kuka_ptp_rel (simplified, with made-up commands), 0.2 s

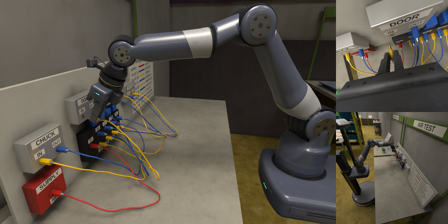R joints -18 46 49 -10 57 21, 714 173 222, 49 0 -87, 0 -100 0, 13. Torso joints 505. Base. Camera 374 671 458, 21 -91 -37, -97 -22 0

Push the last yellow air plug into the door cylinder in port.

PTP_REL {A1 0.34, A2 0.45, A3 -0.90, A4 0.45, A5 0.69, A6 -0.57}
GRIP(0.1)
